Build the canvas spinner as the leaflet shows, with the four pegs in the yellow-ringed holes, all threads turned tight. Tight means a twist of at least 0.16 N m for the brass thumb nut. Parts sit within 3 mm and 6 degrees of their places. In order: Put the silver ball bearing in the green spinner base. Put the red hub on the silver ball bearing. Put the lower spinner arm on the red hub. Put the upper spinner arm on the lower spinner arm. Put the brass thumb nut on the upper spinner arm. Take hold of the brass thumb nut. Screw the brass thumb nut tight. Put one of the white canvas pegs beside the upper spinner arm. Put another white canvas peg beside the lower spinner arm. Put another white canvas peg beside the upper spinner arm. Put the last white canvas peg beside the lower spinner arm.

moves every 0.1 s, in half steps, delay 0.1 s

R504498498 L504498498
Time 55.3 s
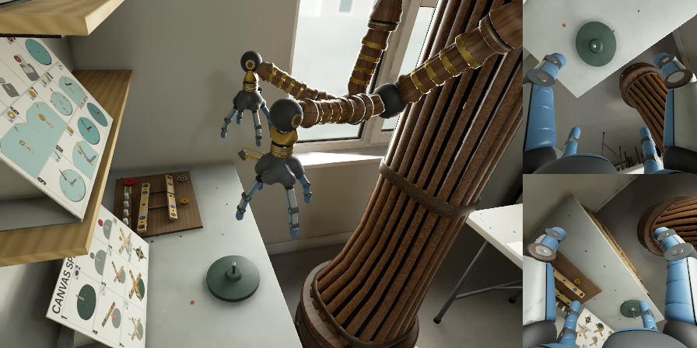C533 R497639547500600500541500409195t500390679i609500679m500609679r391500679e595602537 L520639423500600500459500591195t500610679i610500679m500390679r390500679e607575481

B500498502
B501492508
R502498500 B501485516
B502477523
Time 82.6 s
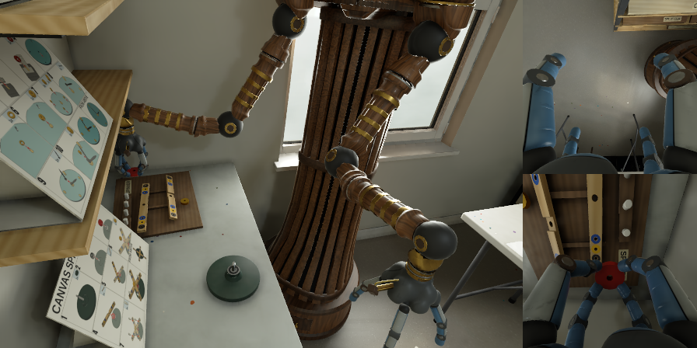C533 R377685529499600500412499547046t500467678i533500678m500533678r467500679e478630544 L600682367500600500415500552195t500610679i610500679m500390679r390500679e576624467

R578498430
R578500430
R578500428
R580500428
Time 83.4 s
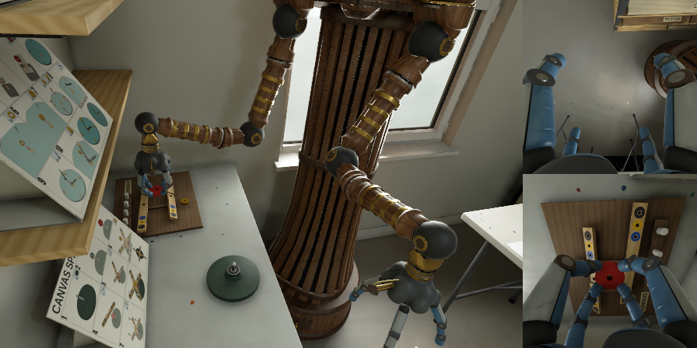C533 R411685497500600500412500548046t500467678i533500678m500533678r467500679e501639542 L600681367500600500415500552195t500610679i610500679m500390679r390500679e576624467

R578498430
R578498430
R576498430
R576498430
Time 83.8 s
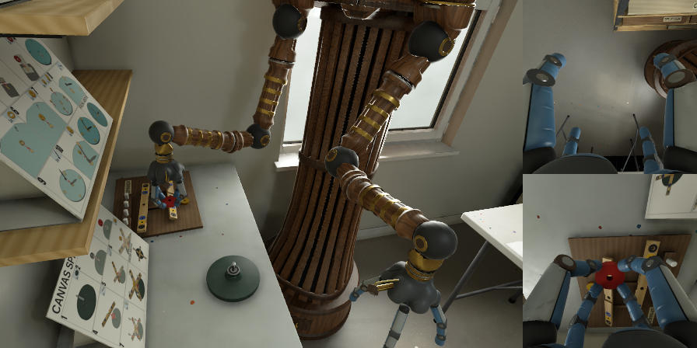C533 R427685480500600500412500548046t500467678i533500678m500533678r467500679e508641541 L600682367500600500415500552195t500610679i610500679m500390679r390500679e576624467

R578500430
R578498430
R578498430
R576498430
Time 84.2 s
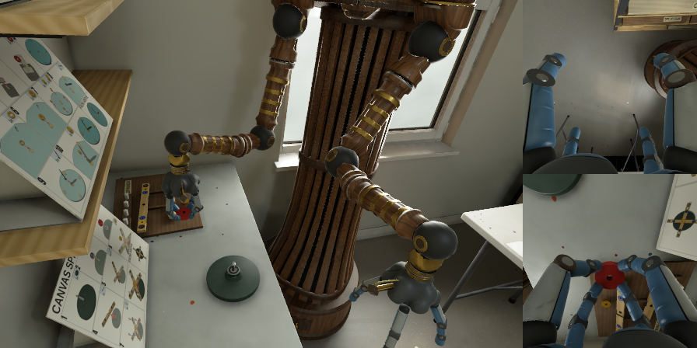C533 R444685464500600500412500548046t500467678i533500678m500533678r467500679e512641539 L600682367500600500415500552195t500610679i610500679m500390679r390500679e576624467

R576498430
R576498430
R576498430
R576496430
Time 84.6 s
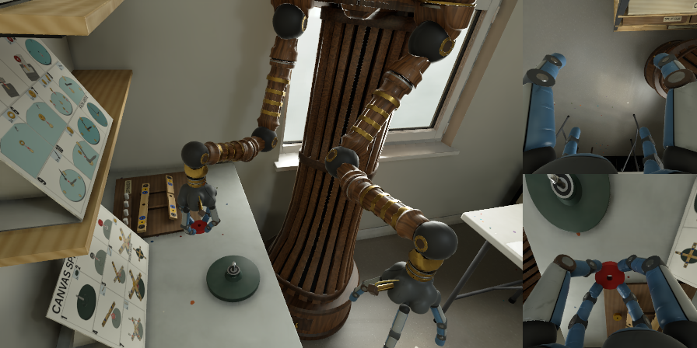C533 R461685448500600500412500548046t500467678i533500678m500533678r467500679e514640535 L600682366500600500415500552195t500610679i610500679m500390679r390500679e576624467

R576498430
R575500432
R575500432
R573502435
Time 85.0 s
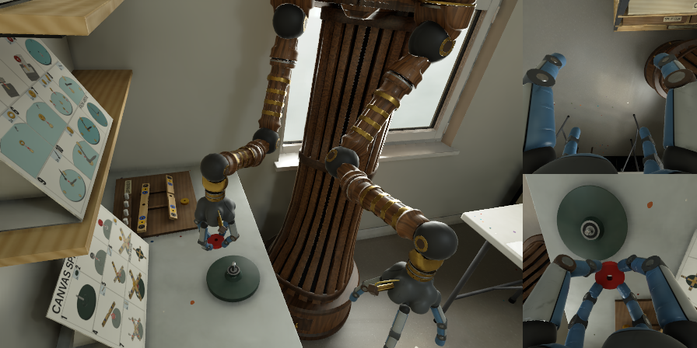C533 R478685432500600501412500548046t500467678i533500678m500533678r467500679e516638527 L600682366500600500415500552195t500610679i610500679m500390679r390500679e576624467

R563504443e499486462
R550508454
R530510472
R517508487
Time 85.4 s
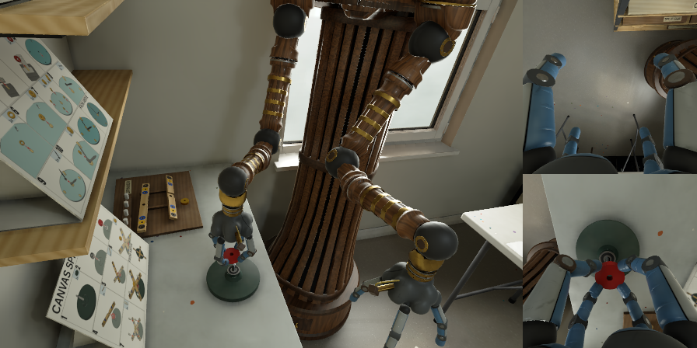C533 R490687419500600501412500547046t500467678i533500678m500533678r467500679e517636519 L601682366500600500415500552195t500610679i610500679m500390679r390500679e576624467

R506504496
hold
hold
hold
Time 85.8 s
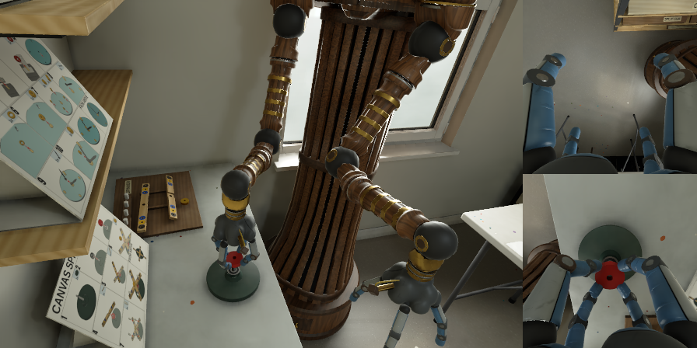C533 R492688418500600500412500548046t500467678i533500678m500533678r467500679e517635518 L601682366500600500415500552195t500610679i610500679m500390679r390500679e576624467

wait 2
R498500504
hold
R500498504
hold
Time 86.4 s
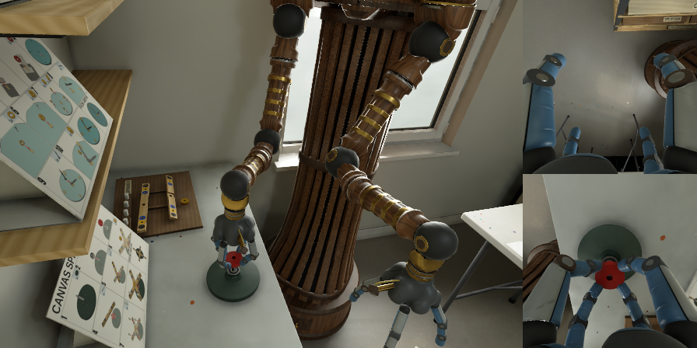C533 R491689418500600500412500547046t500467678i533500678m500533678r467500679e517635518 L601682366500600500415500552195t500610679i610500679m500390679r390500679e576624467

hold
R500500502
R502504502
R502506502
R502508502
R500510502
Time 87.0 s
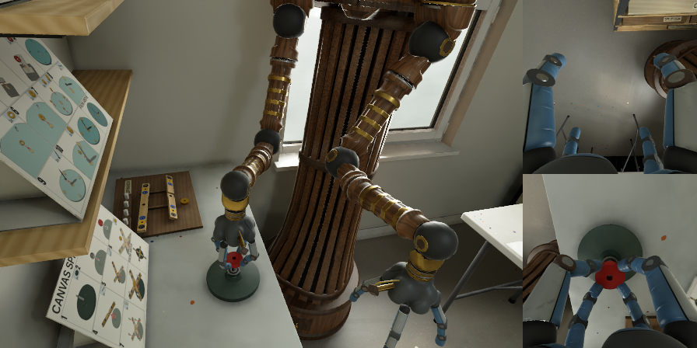C533 R492690418500600500412500547046t500467678i533500678m500533678r467500679e517635519 L601682366500600500415500552195t500610679i610500679m500390679r390500679e576624467

R500510502
R500510502
R500508502i480501491
R500508502
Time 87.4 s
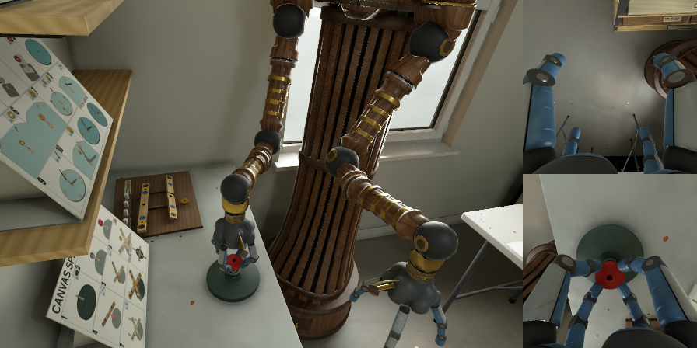C533 R492692418500600500412500547046t500467678i533500678m500533678r467500679e517635519 L601682366500600500415500552195t500610679i610500679m500390679r390500679e576624467

R502510502
R502510502
R500508502
R500508502
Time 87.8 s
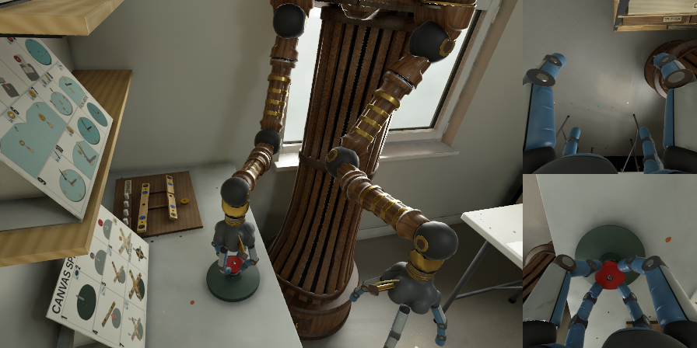C533 R492695418500600500412500548046t500467678i533500678m500533678r467500679e517636519 L601682366500600500415500552195t500610679i610500679m500390679r390500679e576624467

R500510502
R500510502
R500508502
R502508502
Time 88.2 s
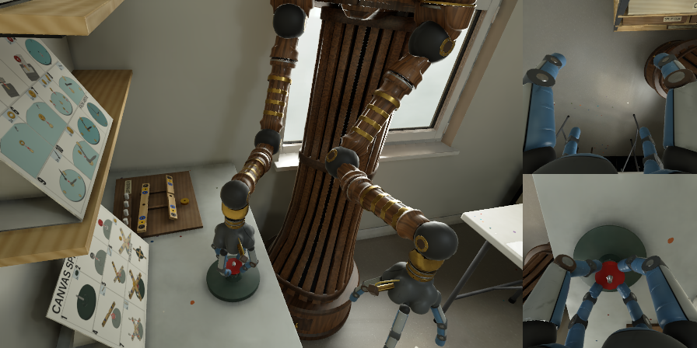C533 R491697418500600500412500547046t500467678i533500678m500533678r467500679e517636519 L601682366500600500415500552195t500610679i610500679m500390679r390500679e576624467

R502510502
R500510502
R500506502
hold
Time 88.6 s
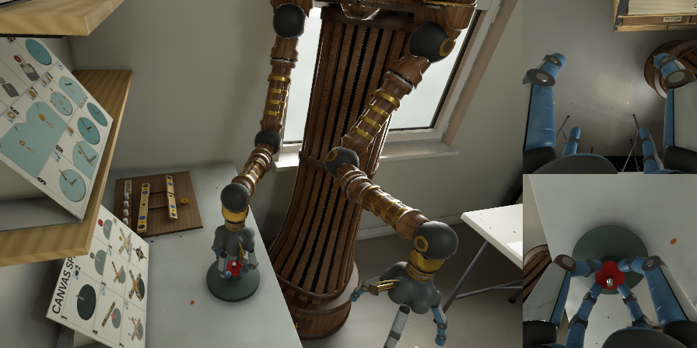C533 R492700418500600500412500547046t500467678i533500678m500533678r467500679e518636520 L601682366500600500415500552195t500610679i610500679m500390679r390500679e576624467

hold
R500500502500498500500t500508496i487500494m500487494r514500494
R500500502500496500500t500502499i497500499m500497499r503500499
R500498502500496500500t500499500i501500500m500501500r499500500
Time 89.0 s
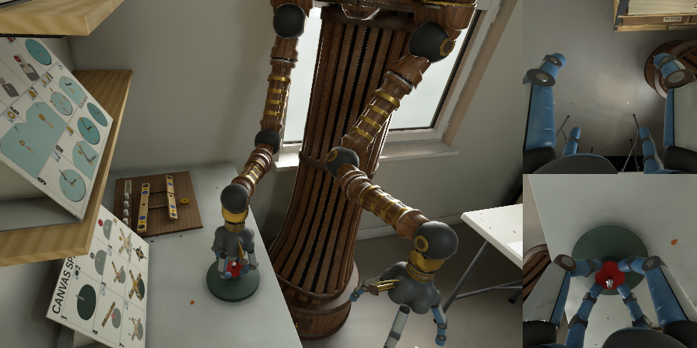C533 R491700418500600500411500547047t500466678i533500678m500533678r467500679e518636520 L601682366500600500415500552195t500610679i610500679m500390679r390500679e576624467

R502498502500496500500t500499500i501500500m500501500r499500500
Rt500498500i502500500m500502500r498500500
R500494502t500498500i502500500m500502500r498500500
R500482502t500493500i507500500m500507500r492500500
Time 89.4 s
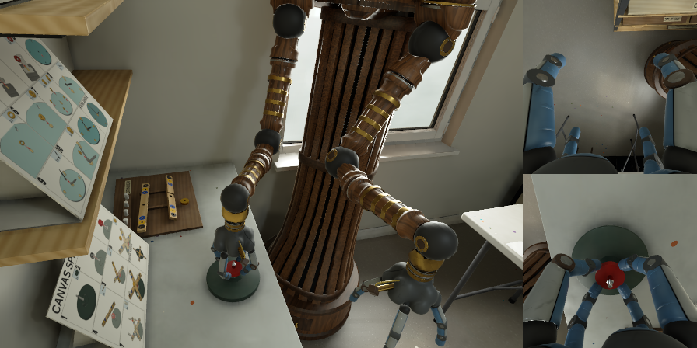C533 R492700418500600500410500545052t500464678i536500679m500536679r465500679e517636519 L601682366500600500415500552195t500610679i610500679m500390679r390500679e576624467

R500466502t500493500i508500500m500508500r491500500
R500452504t500494500
R498444506
R484452525500500502500
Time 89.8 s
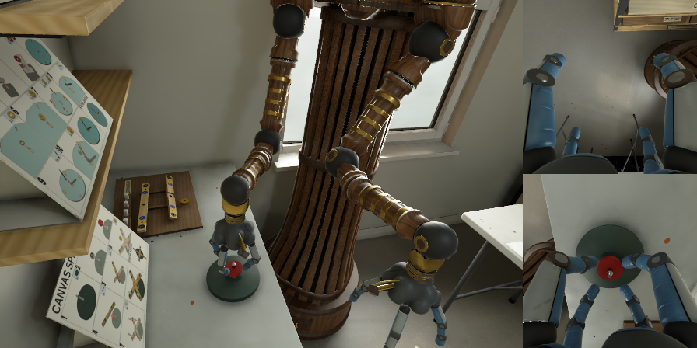C533 R491692419500600500410500545066t500457678i543500679m500543679r456500679e517636519 L601682366500600500415500552195t500610679i610500679m500390679r390500679e576624467

R468468548500500504500m500501500
R457484571500502504500
R448492582500502504500
R443496588500500506500
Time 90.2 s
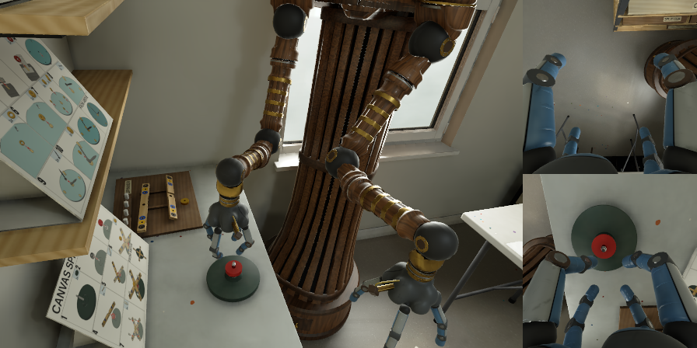C533 R484685430498600499411498545068t500456678i544500679m500544679r455500679e518638526 L601682366500600500415500552195t500610679i610500679m500390679r390500679e576624467

R443500588500500506500
R443502586500500506500
R443500586500500506500
R443500586500502506500
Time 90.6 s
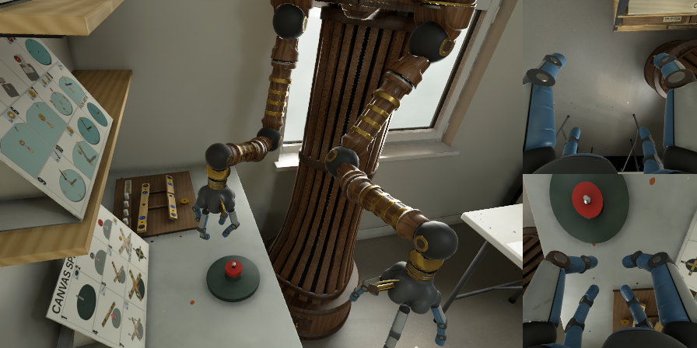C533 R471685449493600497411496545068t500456678i544500679m500544679r455500679e520642540 L600682367500600500415500552195t500610679i610500679m500390679r390500679e576624467

R443500586500502506500
R445500586500500506500
R445500586500500506500
R445500586500502506500
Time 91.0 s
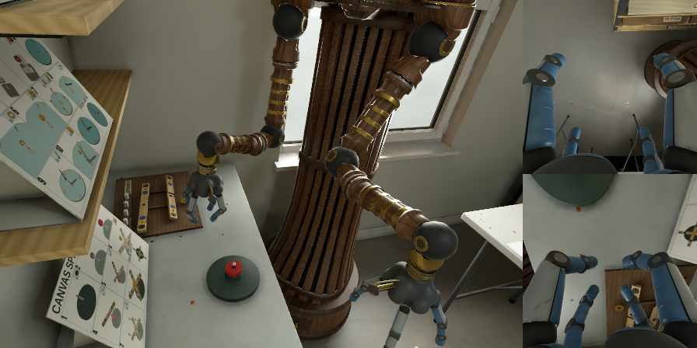C533 R458685468489599495411493545068t500456678i544500679m500544679r455500679e523644552 L600682367500600500415500552195t500610679i610500679m500390679r390500679e576624467

R443500586500502506500
R445500586500500506500
R445498584500500506500
R443498584499502508500
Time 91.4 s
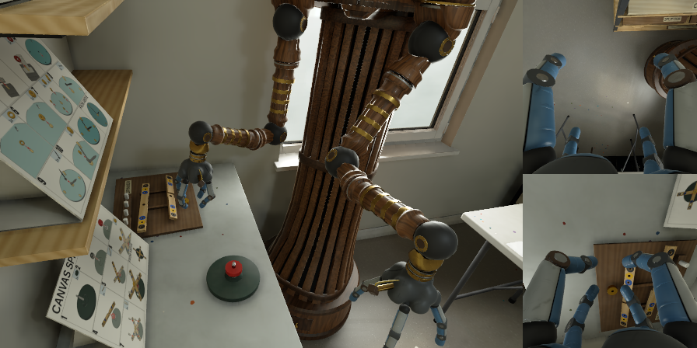C533 R445685487486599494412490546068t500456678i544500679m500544679r455500679e527645560 L600682367500600500415500552195t500610679i610500679m500390679r390500679e576624467

R445500586499502508500
R445500586
R445500586500500506500
R445502584499502508500
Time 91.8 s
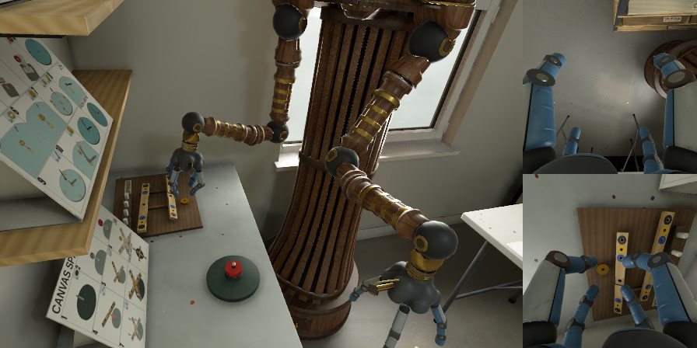C533 R433685506482598493412487547068t500456678i544500679m500544679r455500679e529645565 L600681367500600500415500552195t500610679i610500679m500390679r390500679e576624467

R447506584499502508500
R448514582498500506500
R450522578498500506500
R461532561500502506500
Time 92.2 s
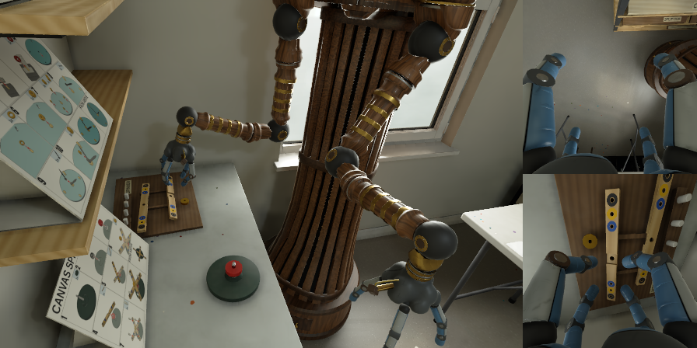C533 R420688525477597492413484547068t500456678i544500679m500544679r455500679e530645568 L600681367500600500415500552195t500610679i610500679m500390679r390500679e576624467

R475540542500502506500
R488534523
R497522508
R502510500
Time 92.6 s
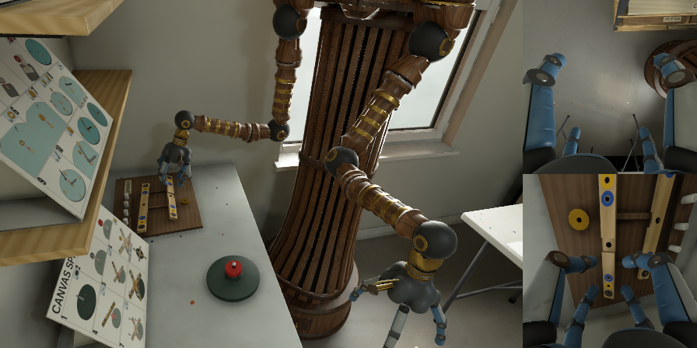C533 R415696533475596491414482548068t500456678i544500679m500544679r455500679e531645569 L600681367500600500415500552195t500610679i610500679m500390679r390500679e576624467

hold
R504498500
hold
hold
hold
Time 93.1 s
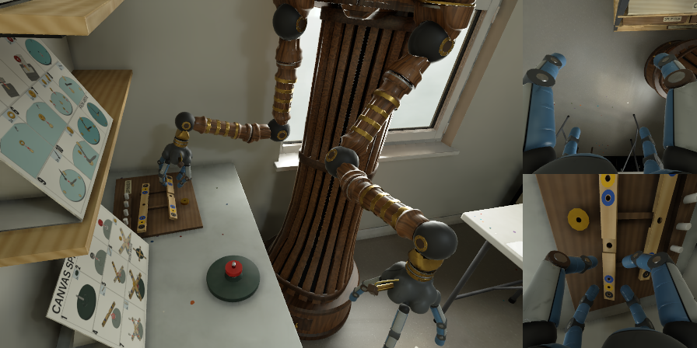C533 R415697533474596492414481548068t500456678i544500679m500544679r455500679e531645569 L600681367500600500415500552195t500610679i610500679m500390679r390500679e576624467

R504498500
hold
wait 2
R502498500500498502500t500504500i495500500m500495500r506500499
hold
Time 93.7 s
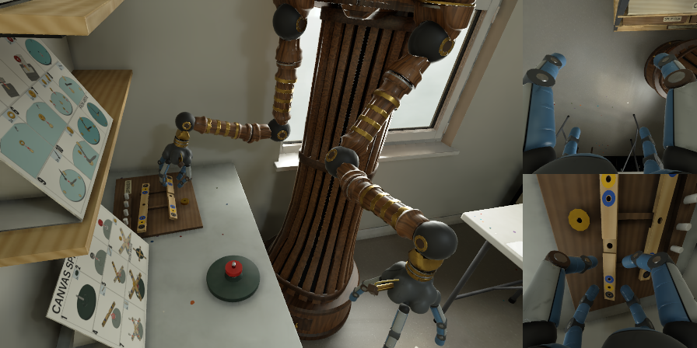C533 R415697532474596492414481548068t500456678i544500679m500544679r455500679e532645569 L600682367500600500415500552195t500610679i610500679m500390679r390500679e576624467

R502498500500500500500r505500500
Ri497500499m500497499r503500499
R500510502500502500500t500506498i491500497m500491497r509500497
R498522502t500501500i498500500m500499500r502500500
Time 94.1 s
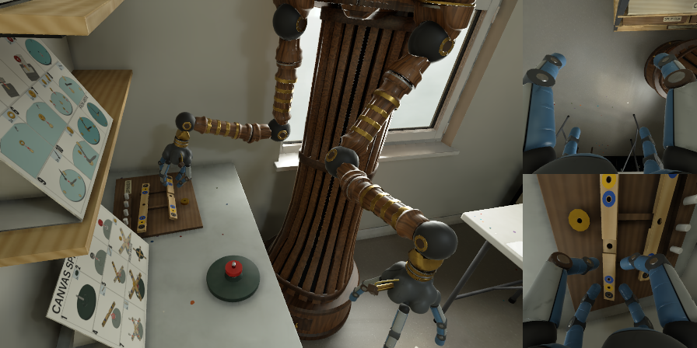C533 R415697532474596492414481548059t500460678i539500678m500539678r462500678e532645569 L600681367500600500415500552195t500610679i610500679m500390679r390500679e576624467

R494532500t500504499i493500498m500494498r507500498
R492538499500500502500t500498502i504500502m500504502r496500502
R494532500
R498518500t500498501
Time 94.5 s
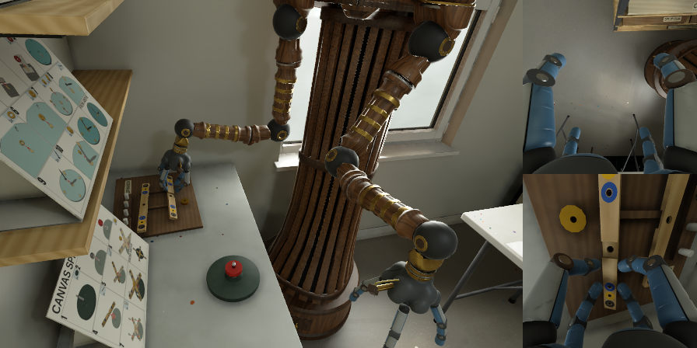C533 R413705532474596492414481548053t500463678i535500678m500536678r465500678e531645569 L600682367500600500415500552195t500610679i610500679m500390679r390500679e576624467

R500506500
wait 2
Rt500499500
Rt500502500i497500500m500497500r503500500
R502500502500498502500t500504500i495500500m500495500r505500500
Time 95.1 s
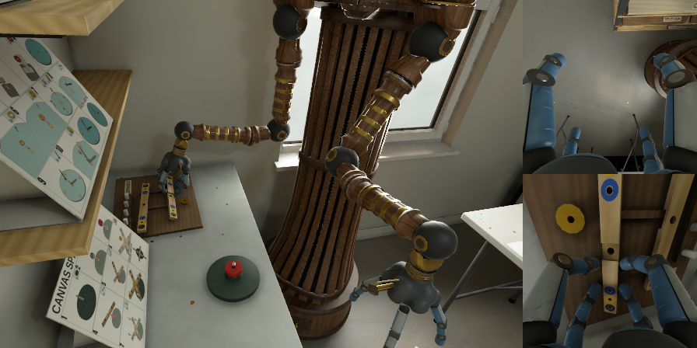C533 R413706532474596492414481548057t500462679i538500679m500538679r462500679e531645569 L600682367500600500415500552195t500610679i610500679m500390679r390500679e576624467

Ri494500500m500495500r505500500
Rt500504500i494500500m500495500r505500500
R500500502500502500500t500504501i494500500m500495500r505500500
R502498500t500504501i500500499m500494500r502500500
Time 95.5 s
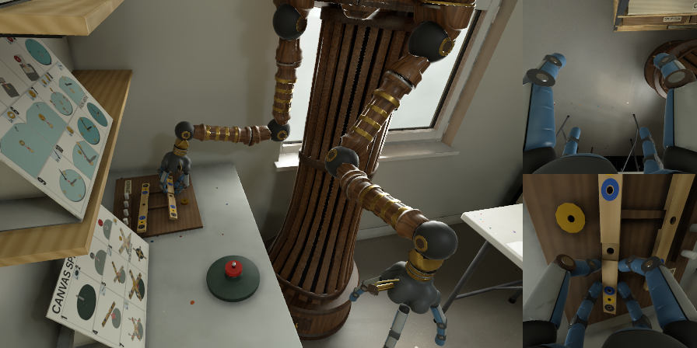C533 R413707532473596491414480547047t500466679i533500680m500533679r467500679e531645569 L600682367500600500415500552195t500610679i610500679m500390679r390500679e576624467

R502498500500502500500t500501500i497499499m500498499r502501499
Rt500503498i493499497m499494497r506501497
Rt500505497i490499497m499492496r508501497
R502500500500498500500i492499497
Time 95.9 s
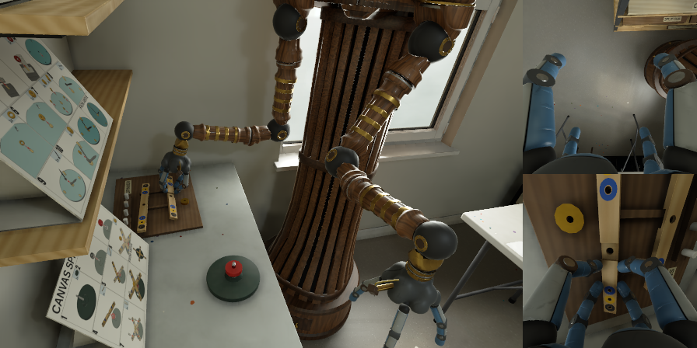C533 R413706532473596492415480548043t500468679i531501679m501531679r470499678e531645569 L600682367500600500415500552195t500610679i610500679m500390679r390500679e576624467

hold
Rt500502499i493499497
hold
R500500502r505502498
